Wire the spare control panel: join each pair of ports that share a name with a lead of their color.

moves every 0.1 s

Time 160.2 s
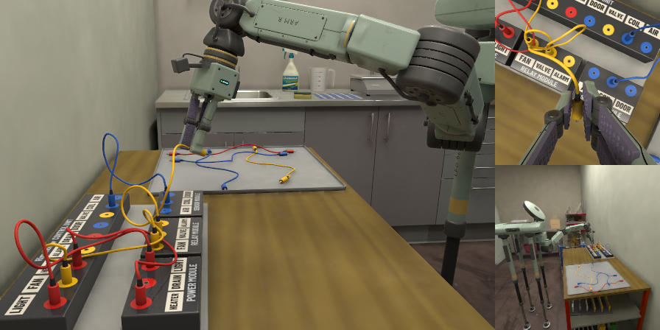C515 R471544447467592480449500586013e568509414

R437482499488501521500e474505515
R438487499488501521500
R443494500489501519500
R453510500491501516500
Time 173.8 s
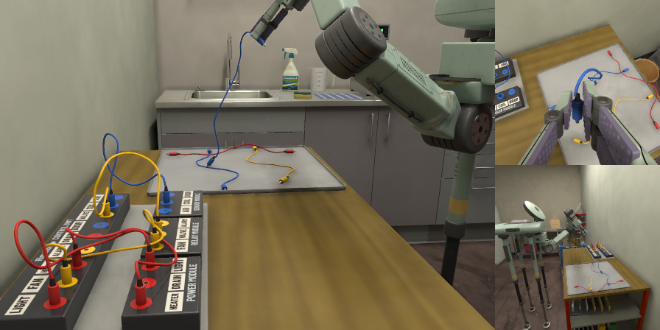C515 R506494526439577519530500595013e545501442

R512499436500497500500e540504446
R511500435500496500500e544507449
R511500436500496500500e550507452
R511499435500497500500e552509457
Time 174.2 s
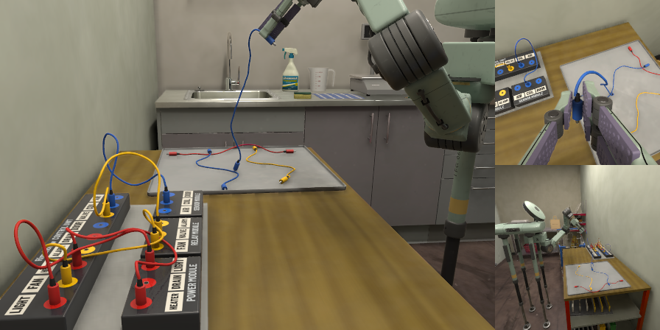C515 R510493499437576517526500597013e563504420

R512498435500497500500e554510462
R511498435500497500500e556510467
R511499435500497501500e553513472
R511498436500497501500e550514478
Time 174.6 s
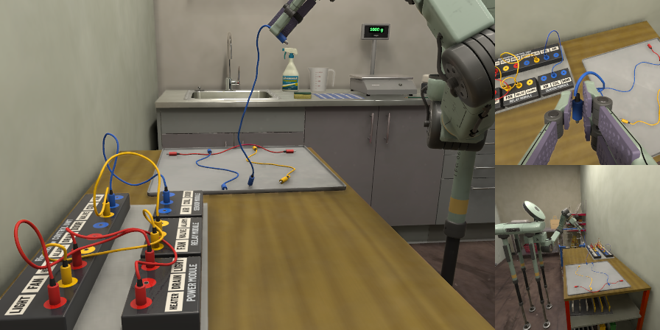C515 R515493472435575515522500597013e585509405

R511498437500497501500e548514483
R511498436500497501500e552510487
R511498435500496501500e544512490
R511498434500496501500e535513493
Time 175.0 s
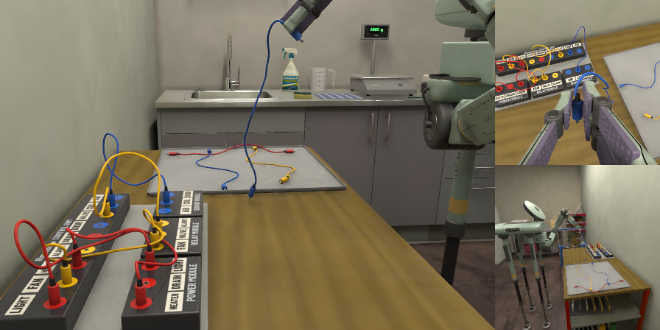C515 R519492445434574512518500598013e606515399

R510499436500497501500e535508497
R511499436500497501500e531508498
R512500435500496501500
R510504436500496501500
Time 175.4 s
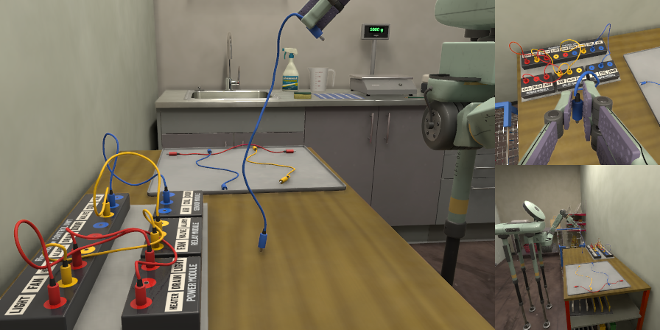C515 R524491417432573510514500599013e617519397

R508511437500495501500
R508517439499495501500
R507524441499494500500
R505530443500494500500
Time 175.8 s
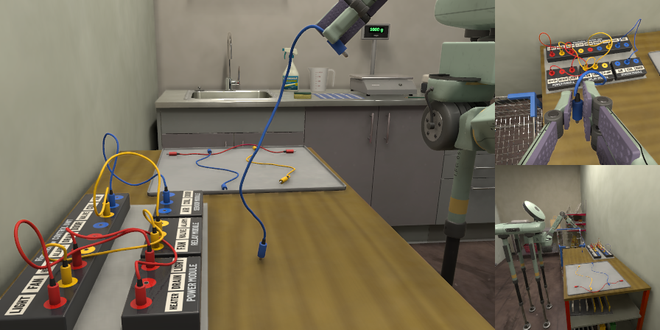C515 R527498391431572505507500600013e623527396

R500533453500493500500
R495534465499492501500
R487533485499492501500
R479530506499492500500
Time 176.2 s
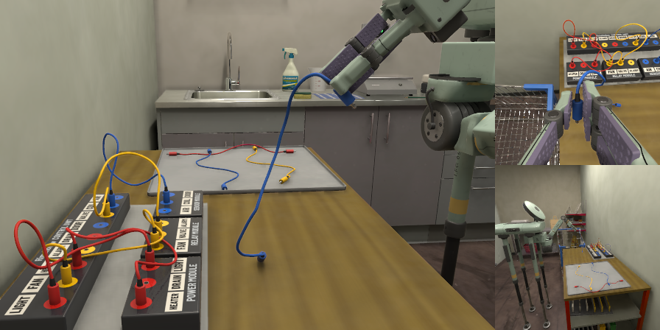C515 R525512376430571498497500600013e625536395

R471525529500492500500
R467523544500493501500e488510498
R465520551500493501500e484505498
R466519551500493500500e480499498
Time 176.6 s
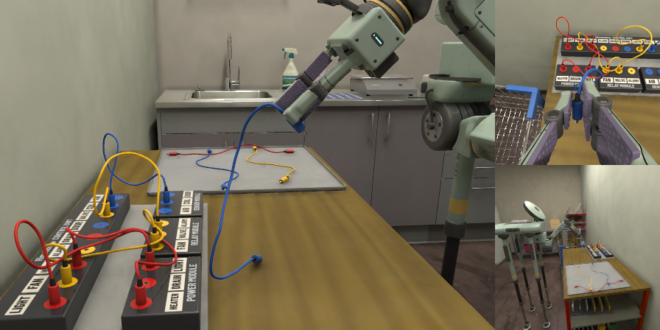C515 R512522392430571490486500599013e621540394

R466518552500494500500e476497498
R466518552500494501500
R465519552500494501500
R466518551500494500500
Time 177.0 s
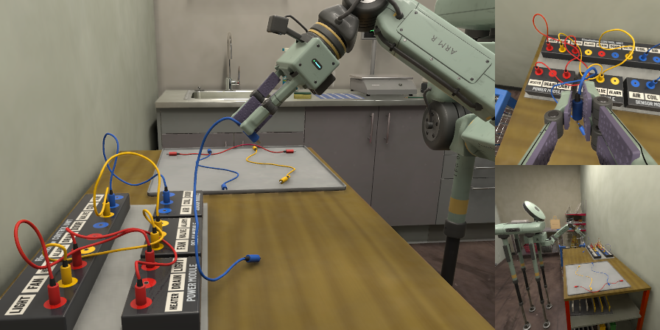C515 R498530414431570483477500597013e609537394

R466518552500494500500
R466518551500494501500
R466518551500494501500
R467519550500494501500
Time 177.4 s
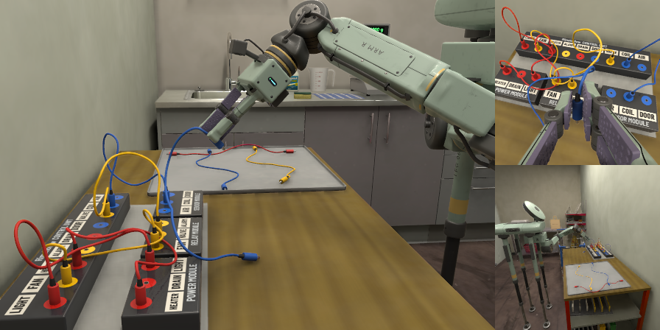C515 R483538436433570477468501595013e589530398

R467525546500493501500
R466532540500493501500
R470540525500493501500
R473546512500493501500
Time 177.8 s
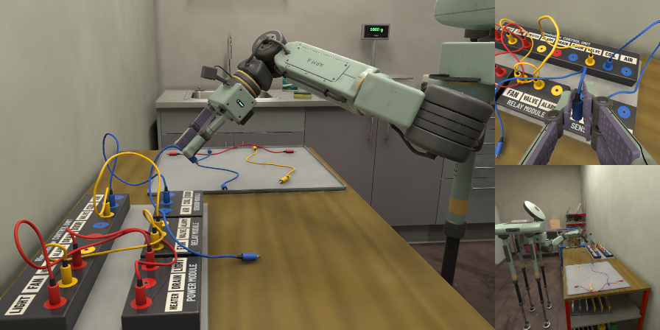C515 R470551452435569469458501591013e569529406

R477546498501494500500
R478539490501495500500
R476528485
R474515483500498500500
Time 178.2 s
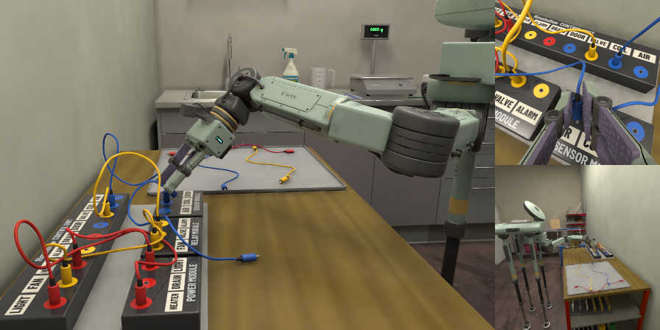C515 R460567450437569465452500587013e563537409

R477506484
R483502488
R491500493
hold
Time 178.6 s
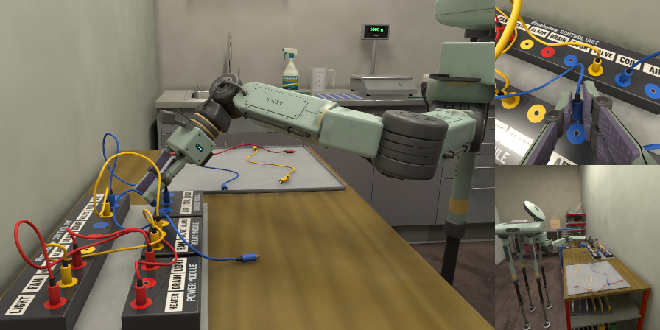C515 R452569446438569464451500587013e560538411

hold
R500500499
hold
hold
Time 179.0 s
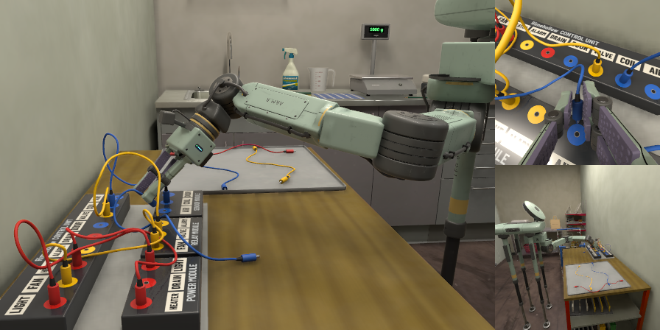C515 R452569445437569464451500587013e560538411

R505503503
R509505505
R508506504
R504506502
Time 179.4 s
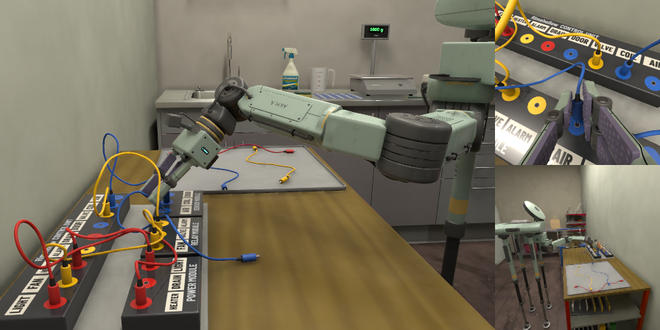C515 R455571447437569464451500587013e561539410

R502505501
R501503500
R502502501
R504500502
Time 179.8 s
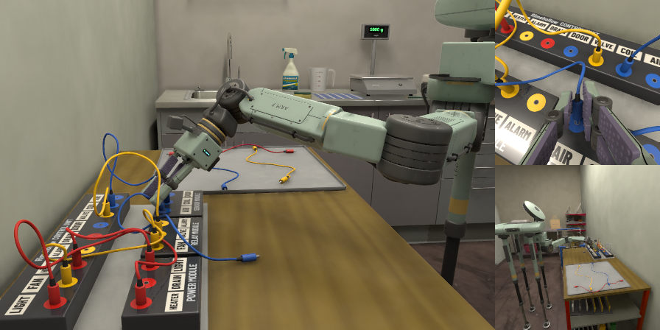C515 R455571447437569464451500587013e561539410

R506498503
R508497504
R509498505
R509499505
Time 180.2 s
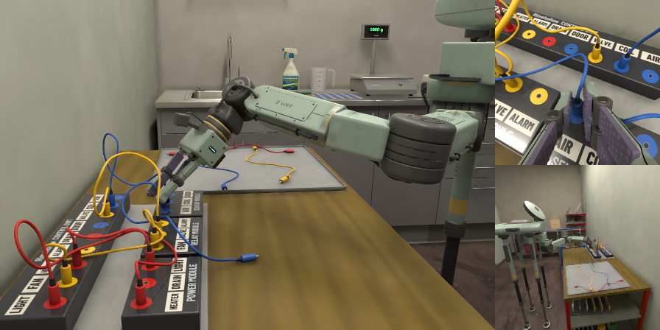C515 R458570449437569464451500587013e562539409

R506500503
hold
hold
R501501500500500500494
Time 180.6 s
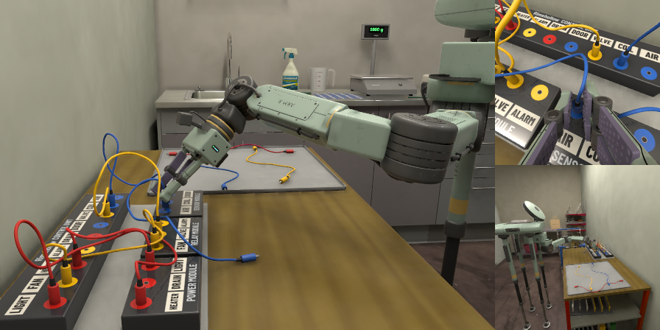C515 R459570449437569464451500587013e563538409

hold
hold
hold
hold
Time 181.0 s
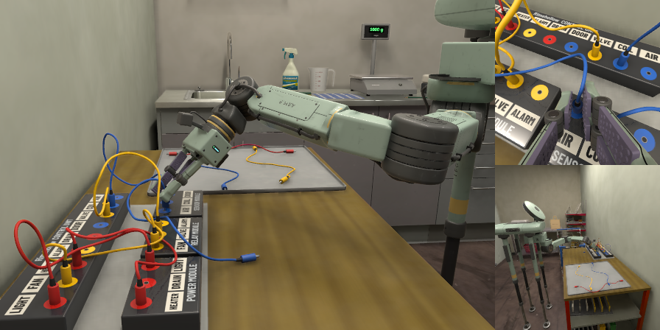C515 R459570449436568464451499587012e563539409

hold
R500501500
R499502499
R498503498499500500500
R498508498
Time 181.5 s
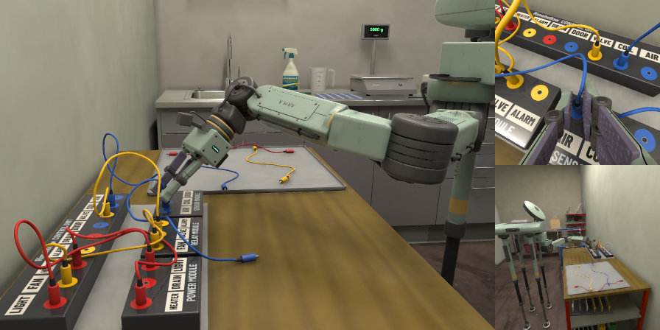C515 R459570449436568464451500587012e563539409

R499513499
R499521499
R499527499
R499526499
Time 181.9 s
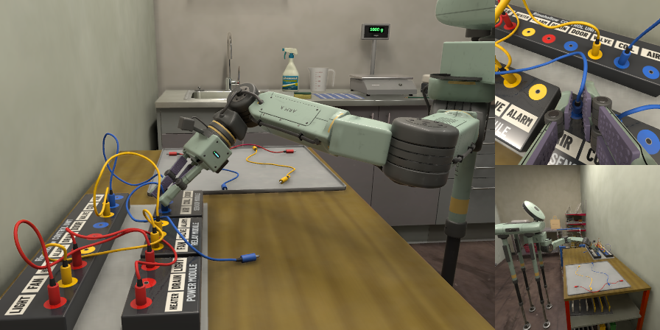C515 R459572449434566463451500587012e563541409

hold
R499523499
hold
R499520499
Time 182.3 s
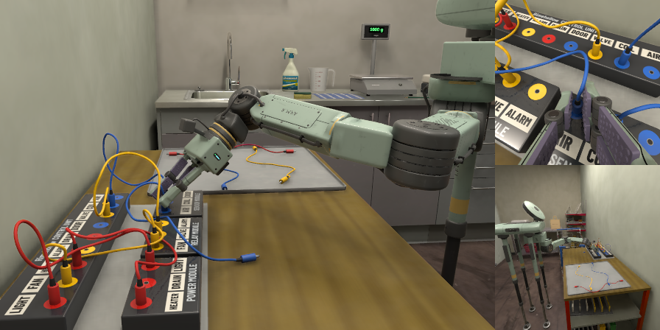C515 R459573449434565463451499587012e563541409

R499512499
R499503499501500495511
R499501499
hold
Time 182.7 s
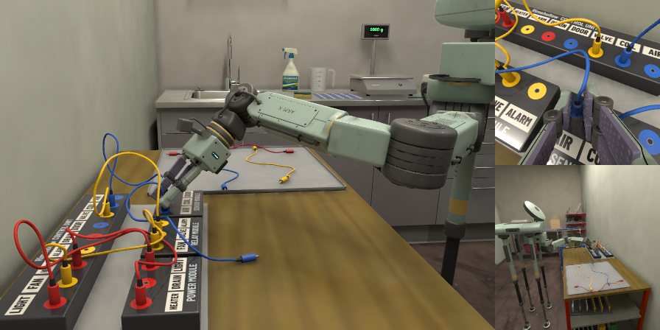C515 R459573449436568464451500587016e563540409

hold
R500500501
R504496502
R508489505
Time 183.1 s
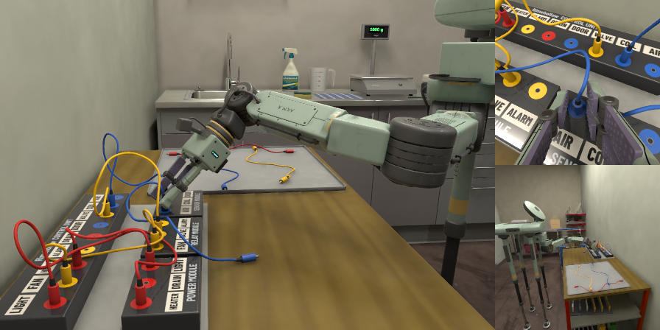C515 R459572449437568464451500587023e563540409

R516476509
R523466513
R528462512501500499500
R530464507503501496500
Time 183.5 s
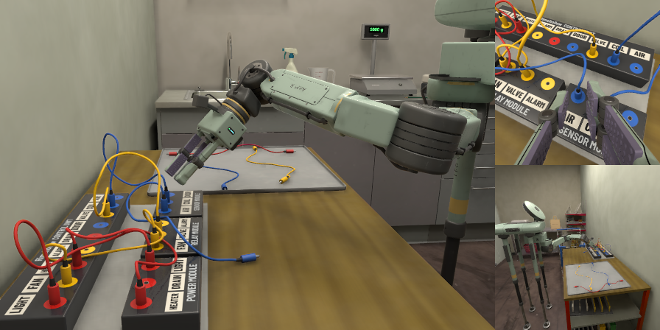C515 R468560454437569464451500587023e565533408

R530474496505502491500
R529486482508502485500
R528499467511503479500
R527510456513504475500e525501488
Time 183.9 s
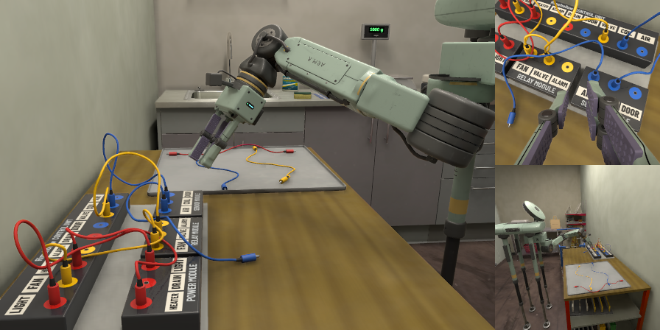C515 R480553447450583474454500589023e573531404

R526516450513505473500e523494491
R524518451513505473500e519484495
R524524453512505474500e514482498
R521531458510504477500e508482501
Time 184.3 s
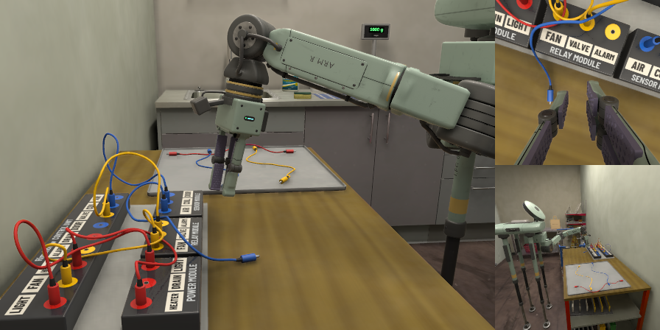C515 R491561427485599494461500592023e581526401

R515537469507503483500e501490502
R510539479504501488500
R506532489502501494500
R502521496
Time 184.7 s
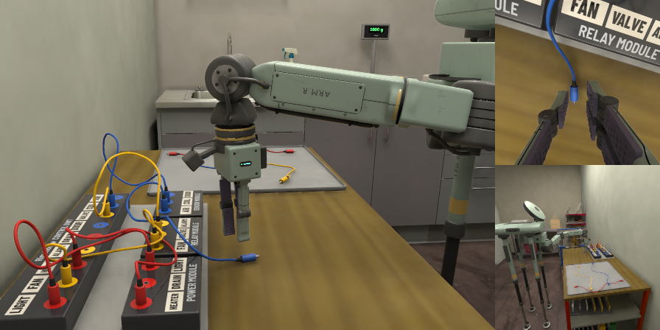C515 R495576417504600502464500593023e581526401

R500510499
hold
R500500500
hold
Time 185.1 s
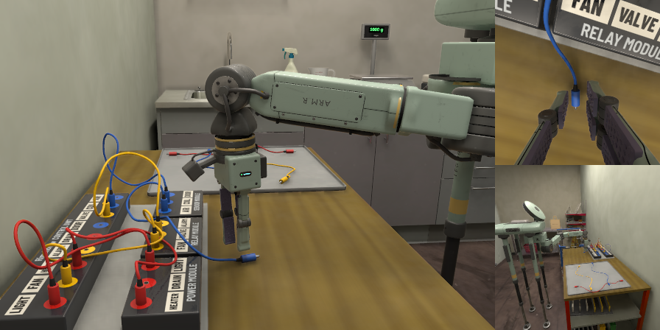C515 R495578417504600502464500593023e582527401

R500500500
R500504500
R500509499500499500500
R501513498
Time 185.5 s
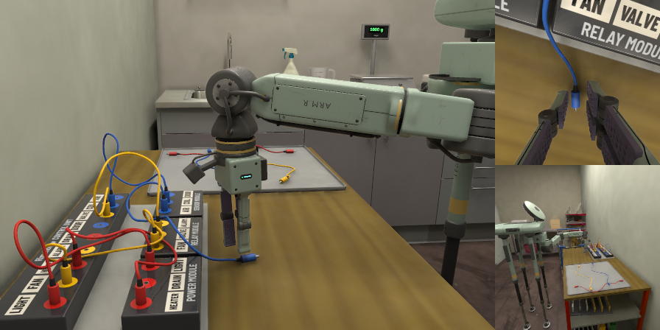C515 R495580417504600502464500593023e582528401

R501514498
R501513499
R500510500
R500505500
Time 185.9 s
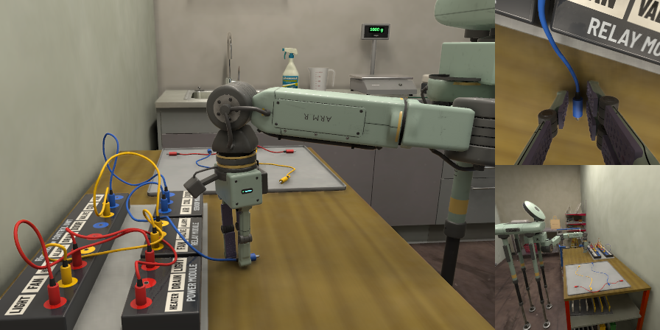C515 R496585416504600502463500593023e582531400

hold
hold
R500500500500500500489
hold
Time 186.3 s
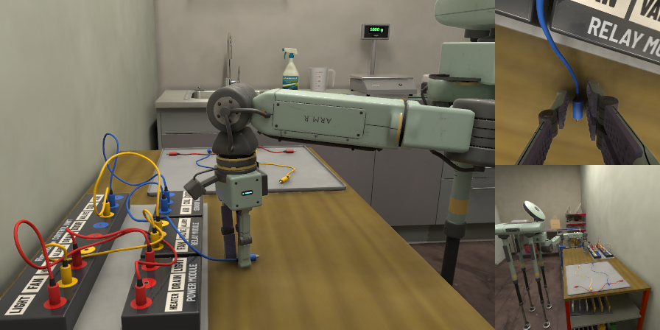C515 R496586416504600502463500593020e582531400

hold
hold
R500500500500500500497
hold
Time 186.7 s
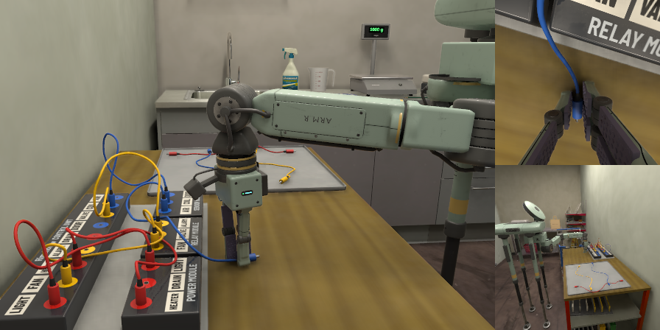C515 R496586416504600502463500593012e582531400

hold
R500500501500500500496
R500500501500500500509
R500500500
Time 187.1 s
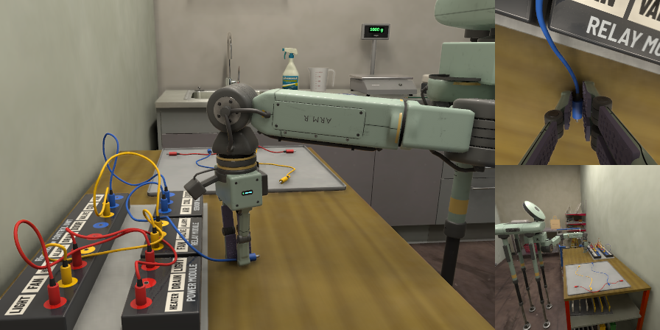C515 R496586416504600502463500593012e582531400

hold
hold
hold
R499493501
R496484502499501501500
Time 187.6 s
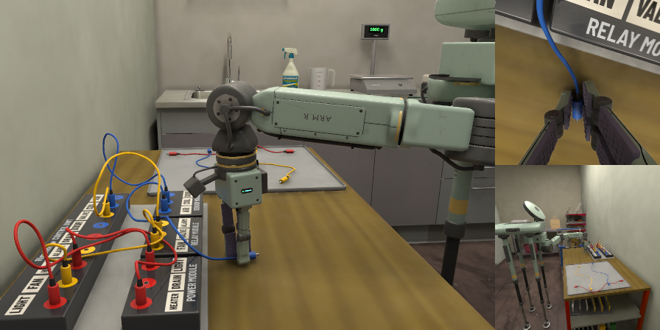C515 R495584416504600502463500593013e582530400

R493469505498501503500
R490457508498502505500
R484449512498502508500
R478446517497503510500
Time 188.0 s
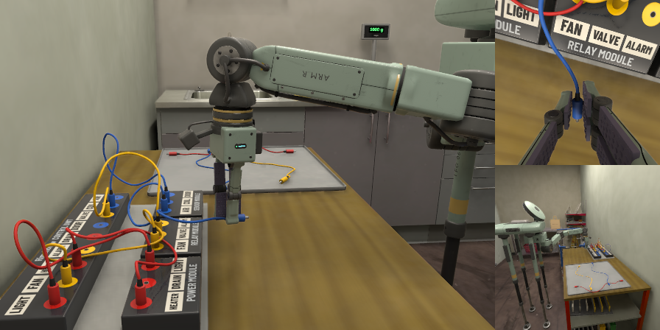C515 R490565420495600498466500594013e581522402

R471449524496503512500
R466456530495503514500
R460466536494503516500
R457474539494504517500
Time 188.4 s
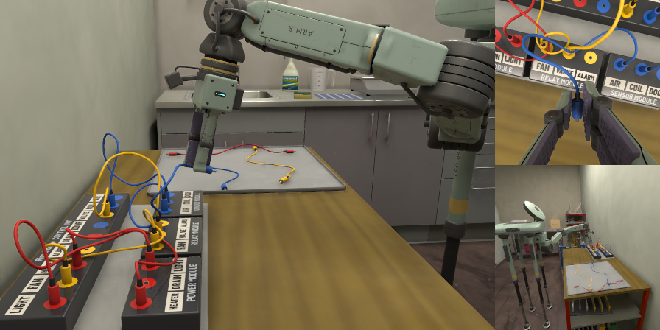C515 R475548434474596492471500596013e574513408

R454480542495504518500
R454484542495503519500
R454485543495503519500
R455486543495504519500
